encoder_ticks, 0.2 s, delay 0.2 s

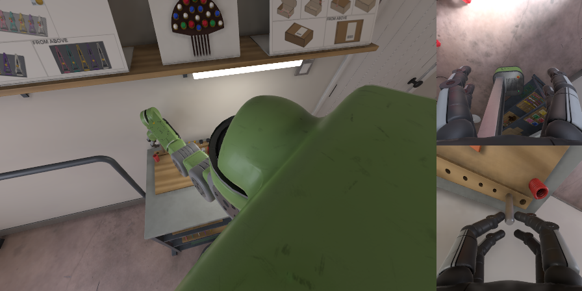R joints 20 39 7 48 153 92 62, 677 -416 933, 28 -10 -95, 34 94 0, 15, tips 18 -14 147, 18 16 146, -18 16 146, -18 -16 146. L joints 95 -29 91 53 65 -154 145, 48 571 1059, 0 -1 -100, 100 -9 0, 126, tips 18 74 147, 18 -74 147, -18 -74 147, -18 74 147. Torso joints 822. Base. Head -60 52. Camera 71 -65 1662, 31 -54 -78, -87 -50 0
2278,2490,2132,2595,3787,3092,2757,15,18,-14,147,18,16,146,-18,16,146,-18,-16,146,3130,1717,3088,2646,2790,294,3697,126,18,74,147,18,-74,147,-18,-74,147,-18,74,147,822,0,0,2048,1364,2635

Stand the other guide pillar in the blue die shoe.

2278,2491,2132,2594,3788,3092,2756,15,18,-14,147,18,17,147,-18,10,147,-18,-9,147,3130,1717,3088,2646,2790,294,3697,126,18,74,147,18,-74,147,-18,-74,147,-18,74,147,822,0,0,2048,1363,2635
